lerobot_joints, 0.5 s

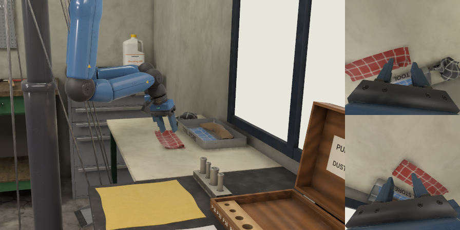R joints -27 -16 114 -5 -79 -16, 375 -83 884, 31 7 -95, -67 73 -16, 48. L joints -20 -15 113 -7 -85 -11, 384 136 884, 25 4 -97, 49 85 17, 48. Torso joints 786. Base. Camera -31 -1522 1289, 27 93 -23, 96 -28 1
{"right_j1.pos": -27.2, "right_j2.pos": -16.2, "right_j3.pos": 113.6, "right_j4.pos": -4.6, "right_j5.pos": -79.4, "right_j6.pos": -16.4, "right_grip.pos": 51, "left_j1.pos": -19.8, "left_j2.pos": -14.7, "left_j3.pos": 113.1, "left_j4.pos": -7.3, "left_j5.pos": -85.4, "left_j6.pos": -11.3, "left_grip.pos": 51, "t1.pos": 786.2, "forward.pos": 0.0, "left.pos": 0.0, "turn_left.pos": 0.0}

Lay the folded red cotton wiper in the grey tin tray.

{"right_j1.pos": -28.2, "right_j2.pos": -11.8, "right_j3.pos": 111.3, "right_j4.pos": -5.5, "right_j5.pos": -86.8, "right_j6.pos": 0.6, "right_grip.pos": 51, "left_j1.pos": -18.6, "left_j2.pos": -11.7, "left_j3.pos": 111.7, "left_j4.pos": -5.7, "left_j5.pos": -90.1, "left_j6.pos": -3.9, "left_grip.pos": 51, "t1.pos": 786.2, "forward.pos": 0.0, "left.pos": 0.0, "turn_left.pos": 0.0}
